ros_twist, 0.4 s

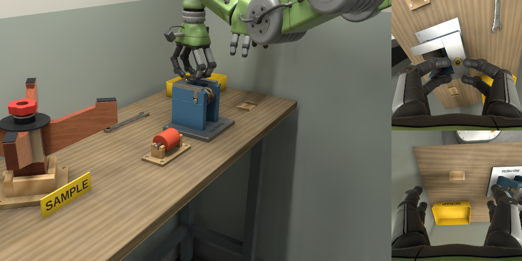R 441 -233 186, 0 0 -100, 3 100 0, 126, tips 18 -74 147, 18 74 147, -18 74 147, -18 -74 147. L 517 -30 126, 0 0 -100, 94 -33 0, 20, tips 18 18 131, 18 -18 131, -18 -17 130, -18 17 130. Base. Camera -32 922 447, 45 -80 -39, -87 -50 3

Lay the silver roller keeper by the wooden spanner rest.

right_twist: {linear: {x: 0.000, y: 0.000, z: 0.000}, angular: {x: 0.00, y: 0.00, z: 0.00}}
right_gripper: {position: 0.126}
right_thumb: {thumb_x: 0.000, thumb_y: 0.000, thumb_z: 0.000}
right_index: {index_x: 0.000, index_y: 0.000, index_z: 0.000}
right_middle: {middle_x: 0.000, middle_y: 0.000, middle_z: 0.000}
right_ring: {ring_x: 0.000, ring_y: 0.000, ring_z: 0.000}
left_twist: {linear: {x: -0.024, y: 0.027, z: -0.003}, angular: {x: 0.00, y: 0.00, z: -2.14}}
left_gripper: {position: 0.020}
left_thumb: {thumb_x: 0.000, thumb_y: 0.000, thumb_z: 0.000}
left_index: {index_x: 0.000, index_y: 0.000, index_z: 0.000}
left_middle: {middle_x: 0.000, middle_y: 0.000, middle_z: 0.000}
left_ring: {ring_x: 0.000, ring_y: 0.000, ring_z: 0.000}
cmd_vel: {linear: {x: 0.000, y: 0.000}, angular: {z: 0.000}}
